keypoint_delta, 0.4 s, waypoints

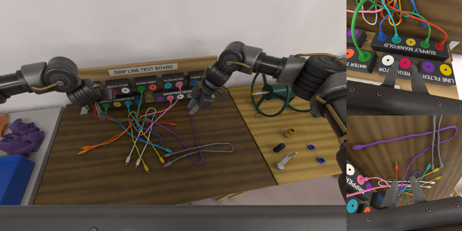R 83 545 428, -41 91 -8, 17 0 -98, 28. L -296 507 472, -4 77 64, -100 0 -6, 28. Base. Head 0 54. Camera 723, 0 81 58, 100 0 0

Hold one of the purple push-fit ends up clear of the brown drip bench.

R500499498500500500500500500 L500499499500500500500500500 B528502587
